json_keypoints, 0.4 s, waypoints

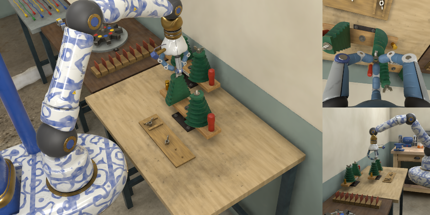R 475 293 194, 0 0 -100, 0 100 0, 15, tips 0 -16 132, 13 7 132, -13 7 132. Base. Camera 257 -822 1040, 10 74 -67, 97 -21 -10
{"arm": {"points": [474.2, 292.3, 314.1, 474.5, 275.1, 194.1, 474.6, 310.0, 194.2], "thumb": [0.0, -16.2, 131.9], "index": [12.9, 7.4, 131.8], "middle": [-13.3, 7.5, 132.0]}, "base": [0.0, 0.0, 0.000]}

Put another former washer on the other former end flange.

{"arm": {"points": [474.0, 291.9, 295.8, 474.5, 282.3, 175.7, 474.5, 302.3, 175.8], "thumb": [0.0, -13.9, 130.5], "index": [9.0, 5.5, 129.5], "middle": [-9.3, 5.5, 129.4]}, "base": [0.0, 0.1, 0.000]}
